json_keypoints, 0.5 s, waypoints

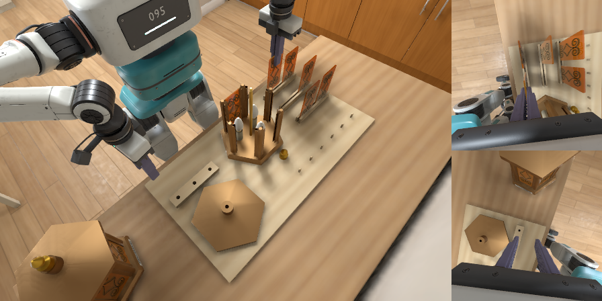R 372 -260 213, 0 0 -100, -98 -18 0, 44. L 307 305 183, 0 0 -100, 100 4 0, 3. Base. Camera 763 -265 781, -43 29 -85, 66 75 -8
{"right": {"points": [372.4, -260.0, 333.5, 403.6, -254.4, 213.5, 341.0, -266.0, 213.5]}, "left": {"points": [307.0, 304.9, 303.2, 318.8, 305.4, 183.3, 295.7, 304.3, 183.2]}, "base": [0.0, 0.0, 0.000]}

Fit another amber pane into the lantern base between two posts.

{"right": {"points": [372.2, -259.9, 333.4, 403.6, -254.4, 213.4, 340.9, -266.0, 213.4]}, "left": {"points": [341.3, 181.9, 424.1, 351.0, 184.2, 304.1, 331.6, 179.0, 304.1]}, "base": [-0.2, 0.1, 0.000]}
